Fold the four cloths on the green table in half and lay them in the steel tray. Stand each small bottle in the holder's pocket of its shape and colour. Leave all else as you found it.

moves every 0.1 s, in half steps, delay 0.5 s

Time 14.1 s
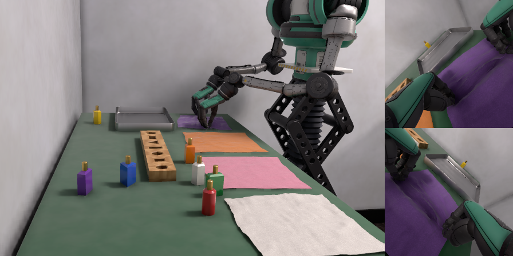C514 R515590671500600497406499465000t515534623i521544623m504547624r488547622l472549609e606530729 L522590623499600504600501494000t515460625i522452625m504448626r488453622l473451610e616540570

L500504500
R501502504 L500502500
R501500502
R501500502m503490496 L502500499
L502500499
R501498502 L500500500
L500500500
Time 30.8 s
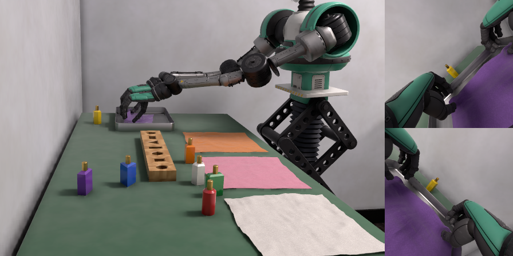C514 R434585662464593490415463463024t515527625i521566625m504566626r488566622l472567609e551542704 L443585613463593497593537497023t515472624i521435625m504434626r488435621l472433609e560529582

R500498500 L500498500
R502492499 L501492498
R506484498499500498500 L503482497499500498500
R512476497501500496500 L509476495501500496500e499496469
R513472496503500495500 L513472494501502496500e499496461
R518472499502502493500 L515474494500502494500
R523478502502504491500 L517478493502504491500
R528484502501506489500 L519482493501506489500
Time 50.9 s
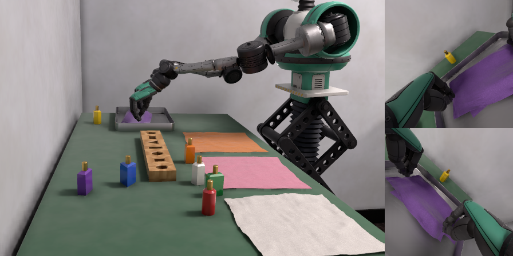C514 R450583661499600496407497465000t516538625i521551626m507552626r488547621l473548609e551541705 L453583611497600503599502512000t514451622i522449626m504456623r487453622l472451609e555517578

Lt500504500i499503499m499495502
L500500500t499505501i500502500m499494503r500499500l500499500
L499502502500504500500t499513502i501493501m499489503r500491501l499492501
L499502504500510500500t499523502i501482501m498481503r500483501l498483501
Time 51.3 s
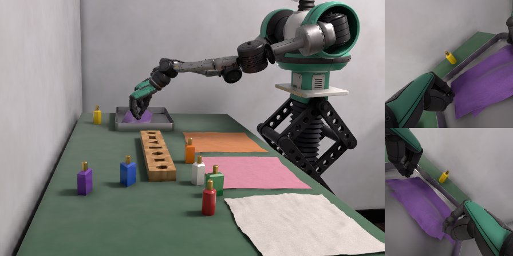C514 R450581661499600496407497465000t516538625i521551626m507552626r488547621l473548609e550541705 L453582611497600503599502512000t515453622i523447626m504455623r487449622l472447609e555517577

L497504505500514500500t500525501i499478500m500480501r500479500l500480500
L495506505500516500500m501486499r501487499l501488499
L496506507500518500500i498491498m501488499r500491499l501492499e496492507
L497506505498518501500l501496499
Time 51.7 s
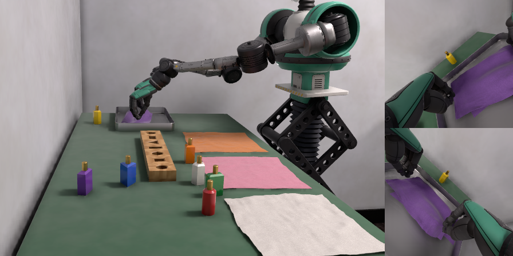C514 R450581661499600497407497465000t516538625i521551626m507552626r488547621l473548609e550541705 L453582611497600503599502511000t515456622i523447626m503452625r487449622l472446609e555517577

L495504504498518501500t500500501m500496500
L498504507500516500500r500499500
L497506505500514500500t501499501i500501500m501500500l500499500
L499510502500510500500
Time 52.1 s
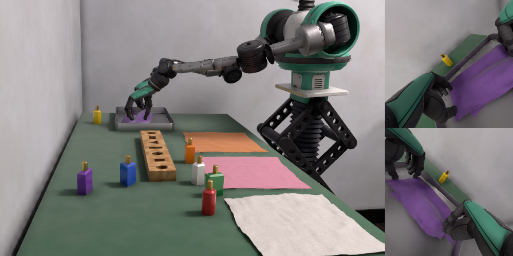C514 R450581661499600497407497465000t516538625i521551626m507552626r488547621l473548609e550541705 L452583612498600503600502500038t514481623i522425627m503430626r488428622l472427610e555517579

L499510502500506500500
L500510500
L501512502
L500514500
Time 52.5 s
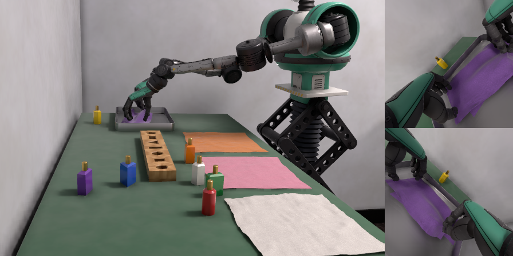C514 R450581661499600497407497465000t516538625i521551626m507552626r488547621l473548609e550541705 L451584613498600503599503488043t514482624i521424626m503425625r487425622l472423609e554516581

L502512501
L502510499
L501510498e502498516
Le501498516
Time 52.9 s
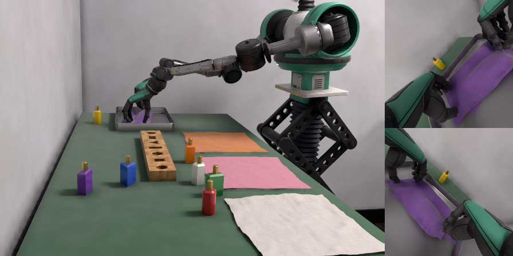C514 R450581661499600497407497465000t516538625i521551626m507552626r488547621l473548609e550541705 L451587614498600503599503484042t515482625i521425626m504425625r487425622l472423609e554516586

hold
hold
hold
hold
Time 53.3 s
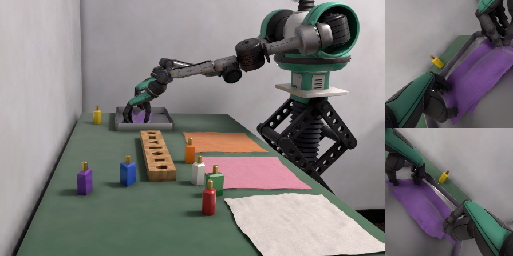C514 R450581661499600497407497465000t516538625i521551626m507552626r488547621l473548609e550541705 L451589614498600503599503484042t515482625i521425626m504425625r487425622l472423609e555516590

Lt500497500i500504500m500503500r500503500l500503500
Lt500495500i500506500m500505500r500505500l500506500
Li500506500m500505500r500505500
Lt500495500i500506500m500505500r500505500l500506500
Lt500496500i500506500m500505500r500505500l500505500
Lt500496500i500506500m500505500r500505500l500505500
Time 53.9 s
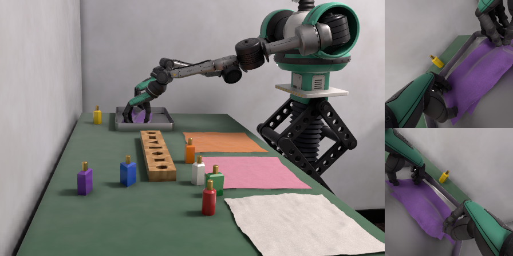C514 R450581661499600497407497465000t516538625i521551626m507552626r488547621l473548609e550541705 L451589614498600503599503484042t515482624i521425626m504425625r487425622l472423609e555515592

Lt500495500i500506500m500505500r500505500l500505500
Lt500495500i500507500m500505500r500505500l500505500
Lt500495500i500507500m500506500r500505500l500505500
Lt500495500i500507500m500506500r500505500l501505500
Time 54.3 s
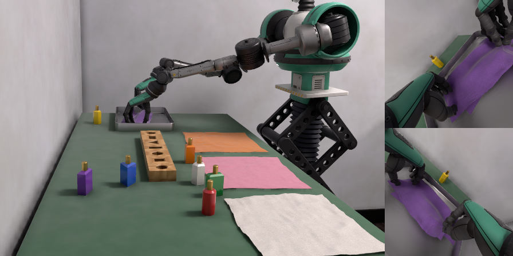C514 R450581661499600497407497465000t516538625i521551626m507552626r488547621l473548609e550541705 L451589614498600503599503484030t515477624i521433626m504431626r487431622l472430609e555515592

Lt500495500i500508499m500506500r500505500l501505500
Lt500494500i500508499m500506500r500505500l500505500
Lt500494500i500507499m500506500r500505500l500505500
Lt500494500i500505499m500506500r500505500l500505500
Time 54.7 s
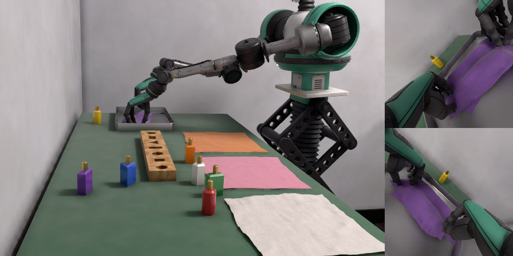C514 R450581661499600497407497465000t516538625i521551626m507552626r488547621l473548609e550541705 L451589614498600503599503484019t515472625i521440626m504437626r487437622l472435609e555515592

Lt500493500m500506500r500506500l500505500
R500500500 Lt500491499m500507499r500506500l500505500
Lt501487496i499505498m500505498r500506500l500505500
Lt502472489i498512495m501509496
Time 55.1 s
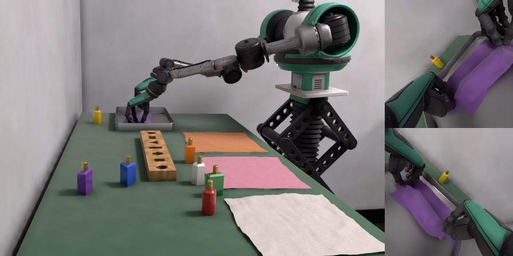C514 R450581661499600497407497465000t516538625i521551626m507552626r488547621l473548609e550541705 L451590614498600503599503484006t515467625i521449626m504444626r487443622l473442609e555515592

Lt504461480i497518491m501511494
Lt505459477i497519489m501512493
hold
hold
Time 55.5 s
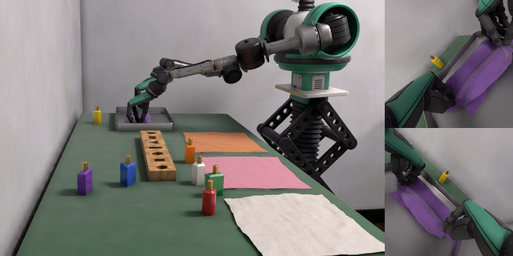C514 R450581661499600496407497465000t516538625i521551626m507552626r488547621l473548609e550541705 L451589614498600503599503484000t515464626i521453625m504450627r487450622l472448609e555515592

Lm501513493
Li497520489
hold
hold
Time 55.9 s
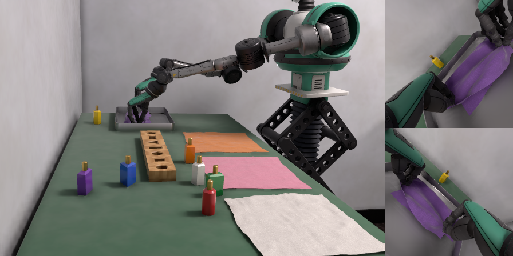C514 R450581661499600496407497465000t516538625i521551626m507552626r488547621l473548609e550541705 L451589614498600503599503484000t514460625i521454624m504450626r487454622l472451609e555515592

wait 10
Le501504487
L504502499
L501502498e501502489
L499500498e503496512
L500496500e501494512
L500496500e500496500
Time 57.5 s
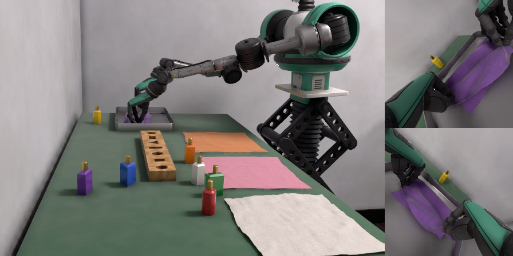C514 R450581661499600496407497465000t516538625i521551626m507552626r488547621l473548609e550541705 L451589614498600503599503484000t515459624i521453624m504450626r487454622l472451609e555515592

L498492501e499498484
L500490500e498502470
L499484498e496500466
L500480500e498496470
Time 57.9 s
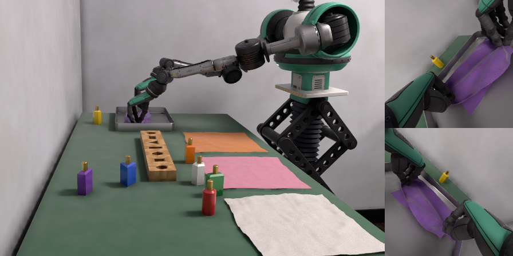C514 R450581661499600497407497465000t516539625i521551626m507552626r488547621l473548609e550541705 L451589614498600503599503484000t515459624i521453625m504450626r487454622l472451609e554515591

L500480500e497494474
L500480500e500494479
L502484499e499494482
L502486499
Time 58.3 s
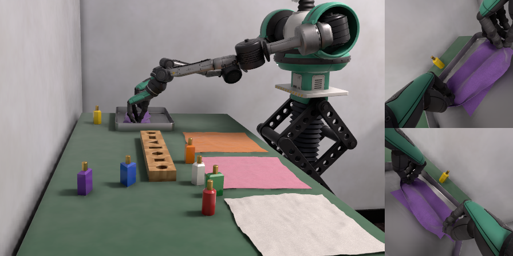C514 R450581661499600497407497465000t516538625i521551626m507552626r488547621l473548609e550541705 L451588614498600503599503484000t514458624i521452625m504449627r487454622l472451609e554515588

hold
L500496500
hold
hold
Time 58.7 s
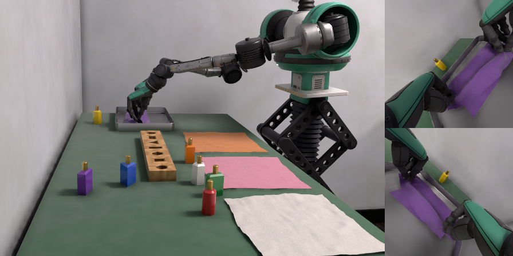C514 R450581661499600496407497465000t516538625i521551626m507552626r488547621l473548609e550541705 L451583614498600503599503484000t514458624i521452625m504449627r487454622l472451609e553514582

hold
R500490500 L500492500501500502500
R500482500499500502500 L502482499499500504500
R498472499499502504500 L502470499499500504500
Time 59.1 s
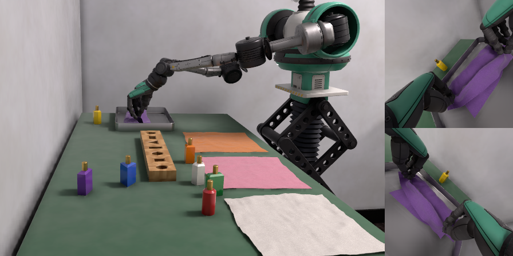C514 R450581661499600497407497465000t516538625i521551626m507552626r488547621l473548609e550541705 L451582614498600503599502484000t514458624i521452625m504449627r487454622l472451609e553513580

R498466499500502506500 L501464498500500506500
R498460499500502506500 L502460499500500506500
R498462499500502506500 L504460499500500506500
R498462499500502506500 L502460499500500506500
R498462499500502506500 L501462498502500506500
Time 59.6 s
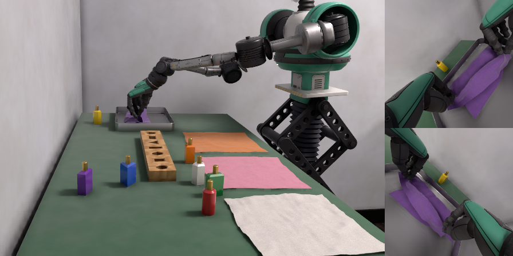C514 R450580661498600496407497465000t516538625i521551626m507552626r488547621l473548609e550541705 L451580614497600503599504484000t514458624i521452625m504449627r487454622l472451609e553513578

R498462499500502506500 L502462499502500506500
R498462499500502506500 L504460499499500504500
R500464500499500504500 L508462500499500504500
R504464499499500504500 L510462499499498504500e503480474
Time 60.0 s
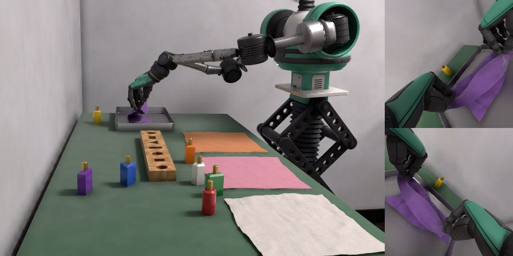C514 R449572661493600496406492466000t516539625i521551626m507552626r488547621l473548609e550541707 L451572613492600502598508484000t514458624i521452625m504449626r487454622l472451609e553510570

R508466500499498504500 L515464500499496504500e503478474
R510466499499496502500 L516466499501494502500
R510466499498496501500 L519466501501492502500
R512466499501496502500 L521466500501492502500
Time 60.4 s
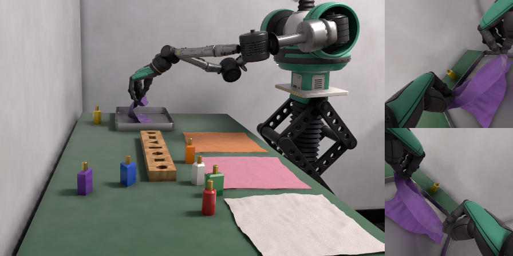C514 R448564661488599496406488468000t516539625i521551626m507552626r488547621l473548609e550540707 L452564613488599502598512484000t514458624i521452625m504449626r487454622l472451609e554507565

R512466499501496502500e498492513 L523468502501494502500
R512468499498496501500 L523468500501494502500
R512468499498496501500 L523468502500492500500
R515468500501496502500 L523468502500492500500
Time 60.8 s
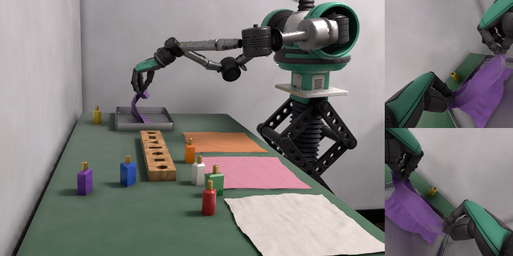C514 R450556660486599495407485466000t516539625i521551626m507552626r488547621l473548609e550539709 L455556613485599502598515488000t514458624i521452625m504449626r487454622l472451609e555503558

R519470501501496502500 L523470502501494502500
R524474504 L526474503501496502500
R526480505 L531478506
R531482506 L533480505e506486484
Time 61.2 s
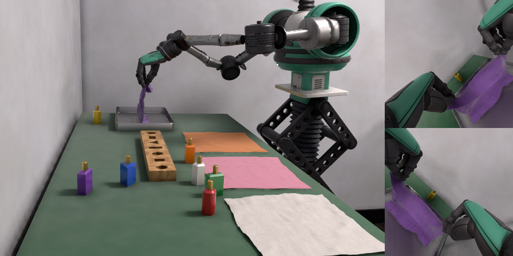C514 R452549660485599494408484464000t516539625i521551626m507552626r488547621l473548609e549538711 L459550613483599501598517492000t514458624i521452625m504450626r487454622l472451609e556501554

R533484505 L535484507e508488483
R535484507 L535484507e506488486
R535484507 L535484507
R535486507 L533486505
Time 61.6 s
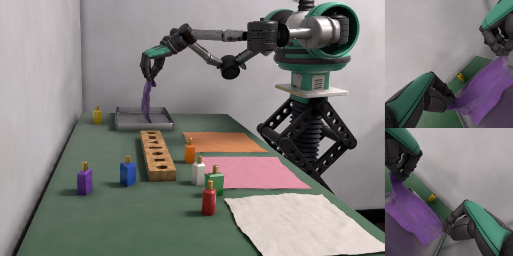C514 R456543660484598494409483462000t516539625i521551626m507552626r488547621l473548609e550537713 L464543613482598501598518497000t514458624i521452625m504450626r487454622l472451609e557499551

R528486504 L526488505
R520492503 L520490505
R509496504 L511496503
R502498501
